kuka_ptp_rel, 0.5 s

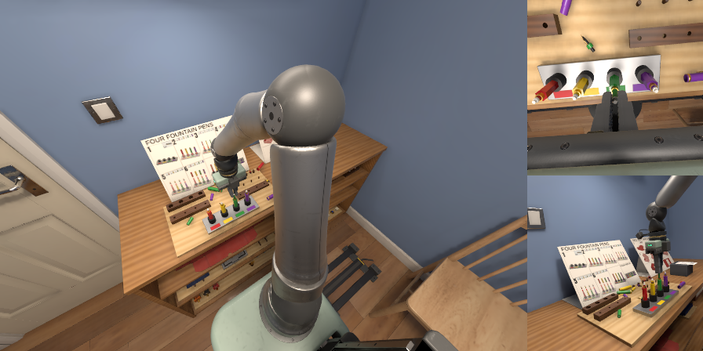R joints 32 14 32 123 -11 46 7, 437 -27 138, 0 -2 -100, 0 -100 2, 7. Torso joints 476. Base. Camera 1 107 689, 59 -37 -71, -53 -85 0

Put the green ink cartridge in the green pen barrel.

PTP_REL {A1 -0.72, A2 1.69, A3 -0.59, A4 1.02, A5 -1.65, A6 -2.39, A7 1.51}
GRIP(7.7)
